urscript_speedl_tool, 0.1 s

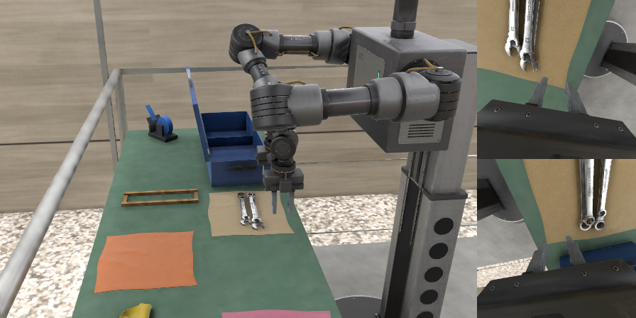R 113 719 1421, -2 99 14, -99 0 -11, 36. L 129 720 1231, 0 100 0, 99 0 11, 36. Base. Camera 786, 0 41 91, 100 0 0

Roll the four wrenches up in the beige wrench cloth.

speedl(in_tool([0.008, -0.006, 0.076, 0.00, 0.00, 0.00]), a=5) # right
rq_move(171) # right
speedl(in_tool([-0.002, 0.004, 0.081, 0.00, 0.00, 0.00]), a=5) # left
rq_move(173) # left
set_base([0.000, 0.000, 0.00])
